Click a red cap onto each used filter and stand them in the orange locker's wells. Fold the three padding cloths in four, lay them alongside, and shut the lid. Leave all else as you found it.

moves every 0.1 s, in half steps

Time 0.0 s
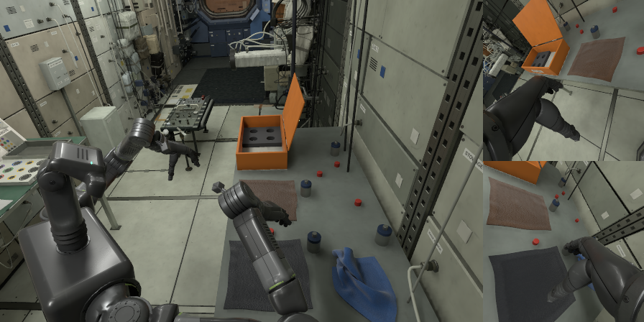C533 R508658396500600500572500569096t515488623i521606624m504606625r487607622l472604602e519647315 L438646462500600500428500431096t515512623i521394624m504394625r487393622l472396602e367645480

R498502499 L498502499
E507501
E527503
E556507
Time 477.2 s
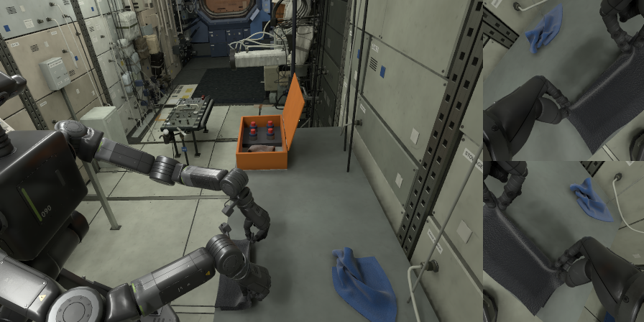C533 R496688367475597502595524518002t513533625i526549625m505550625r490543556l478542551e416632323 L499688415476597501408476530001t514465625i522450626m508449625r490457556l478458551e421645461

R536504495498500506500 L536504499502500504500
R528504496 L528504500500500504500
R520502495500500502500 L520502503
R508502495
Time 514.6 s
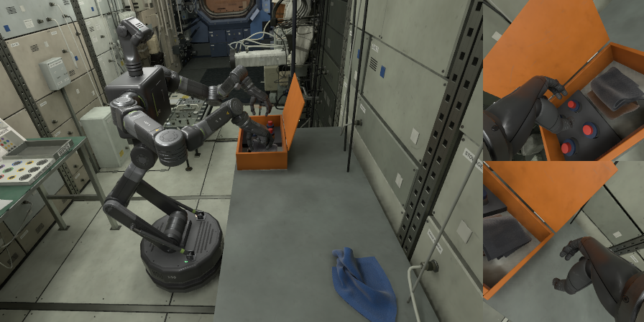C533 R509656513500600500599500515050t515514624i523579625m506579625r490540566l479539559e436613447 L514651590500600500403500524049t515485624i524421625m506421625r490460566l479461560e449646648

hold
hold
hold
B500499500
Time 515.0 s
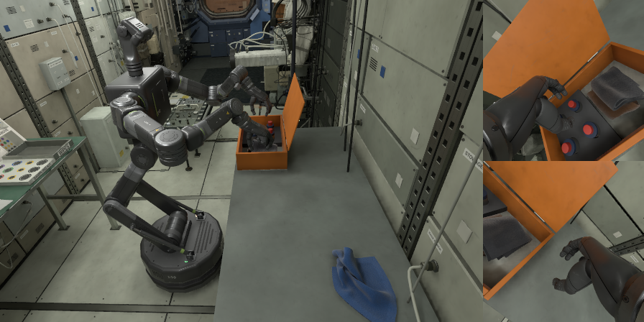C533 R509656513500600500599500515050t515514624i523579625m506579625r490540566l479539559e437613447 L514651591500600500403500524049t515485624i524421625m506421625r490460566l479461560e449646649

B501495500
B502489500
B503483500
R498502494 B504478500
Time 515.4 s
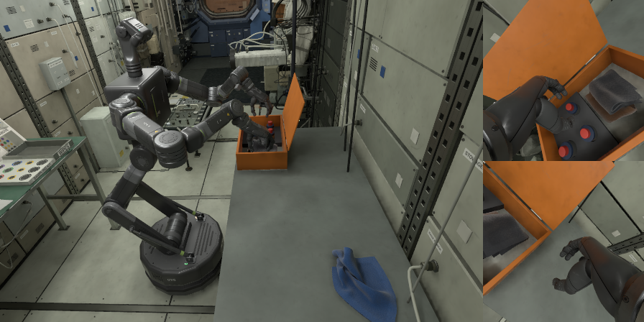C533 R510656509500600500599500515050t515514624i523579625m506579625r490540566l479539559e437613442 L515651586500600500403500524049t515485624i524421625m506421625r490460566l479461560e450646644

B505472500
B505467500
B506462500
B507458500
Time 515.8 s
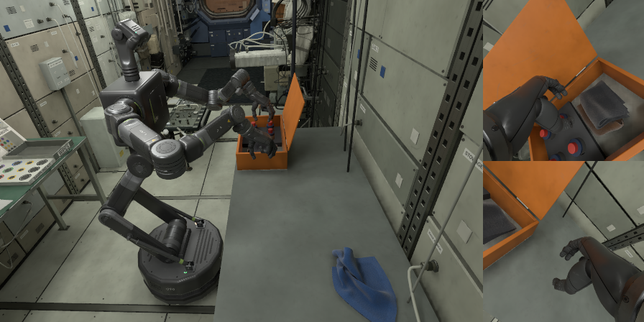C533 R511656493500600500599500515050t515514624i523579625m506579625r490540566l479539559e438613428 L516651571500600500403500524049t515485624i524421625m506421625r490460566l479461560e451646630

B508454500
B509449500
B510446500
B510443500
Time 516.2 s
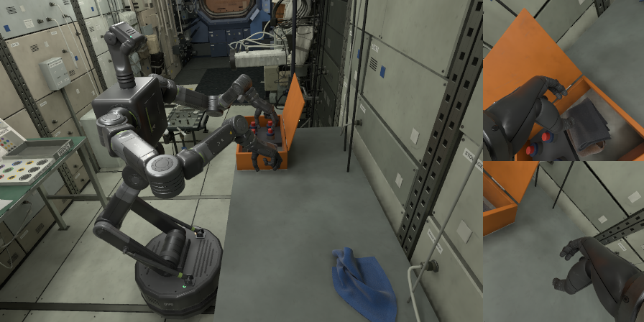C533 R514656471500600500599500515050t515514624i523579625m506579625r490540566l479539559e441613407 L519651548500600500403500524049t515485624i524421625m506421625r490460566l479461560e454646609

B510439500
B510437500
B511434499
B512433499
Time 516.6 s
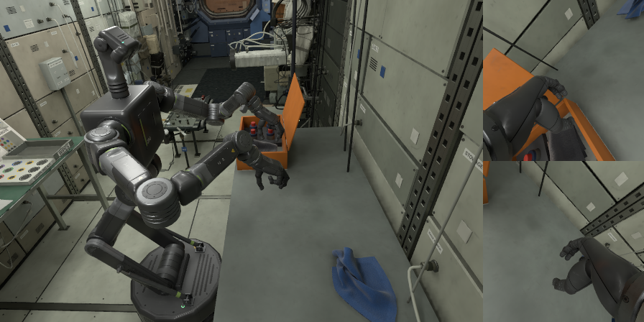C533 R517656442500600500599500514050t515514624i523579625m506579625r490540566l479539559e443613379 L522651519500600500403500524049t515485624i524421625m506421625r490460566l479461560e457646581

B512433500
B512432500
B511433500
L496500502 B511433500
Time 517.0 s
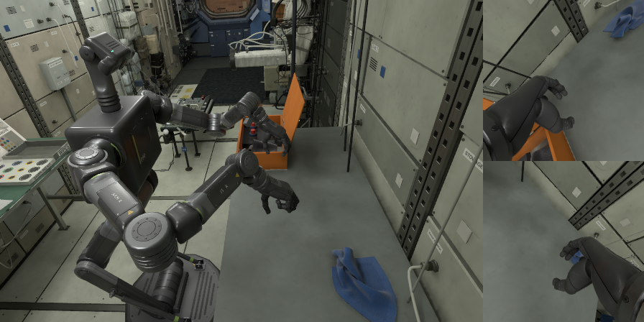C533 R520656413500600500599500515050t515514624i523579625m506579625r490540566l479539559e447613349 L525651490500600500403500524049t515485624i524421625m506421625r490460566l479461560e460646551

B511433500
B512434500
B511435499
B511437500
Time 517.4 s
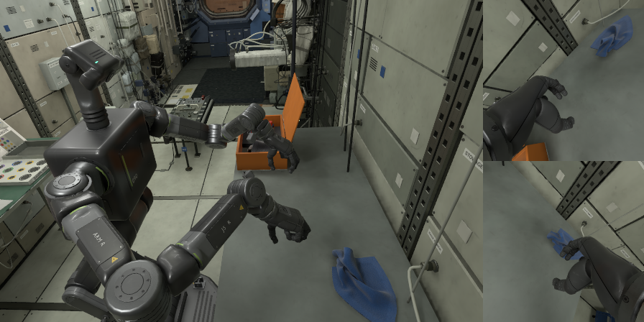C533 R523656383500600500599500514050t515514624i523579625m506579625r490540566l479539559e450613321 L529651460500600500403500524049t515485624i524421625m506421625r490460566l479461560e463646523

B510440500
R494498504 B510445501
B510448500
B509453500
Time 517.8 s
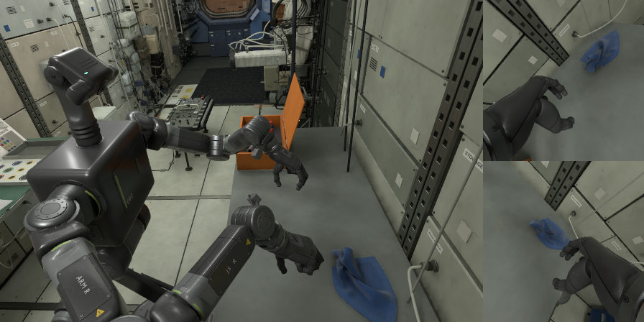C533 R526656360500600500599500514050t515514624i523579625m506579625r490540566l479539559e453613295 L531651437500600500403500524049t515485624i524421625m506421625r490460566l479461560e466646498

B507456499
B506460499
B505466500
B504471500
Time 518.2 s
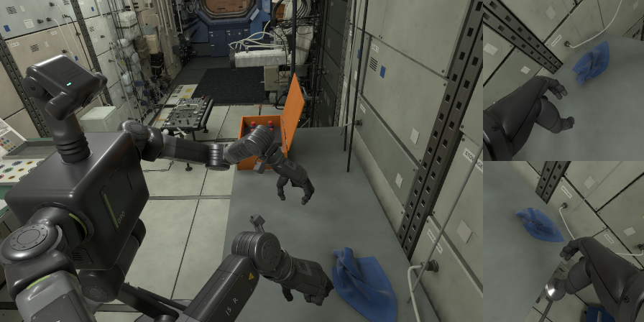C533 R527656343500600500599500514050t515514624i523579625m506579625r490540566l479539559e455613278 L533651420500600500403500524049t515485624i524421625m506421625r490460566l479461560e468646480

B504476500
B504481500
B503487500
B501492500
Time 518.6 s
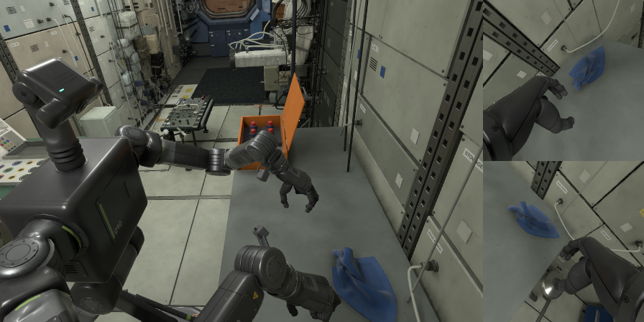C533 R529656335500600500599500514050t515514624i523579625m506579625r490540566l479539559e456613269 L534651413500600500403500524049t515485624i524421625m506421625r490460566l479461560e469646471

hold
hold
hold
hold
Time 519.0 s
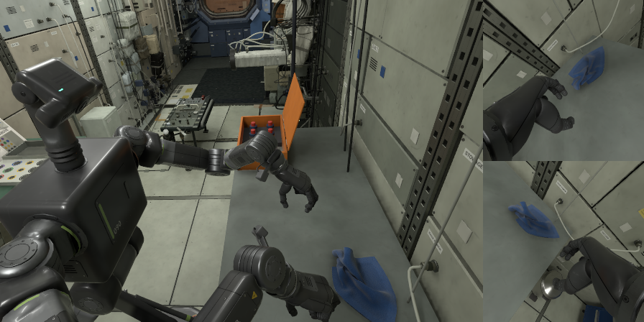C533 R528656336500600500599500514050t515514624i523579625m506579625r490540566l479539559e456613269 L534651413500600500403500524049t515485624i524421625m506421625r490460566l479461560e469646471

hold
hold
hold
hold
hold
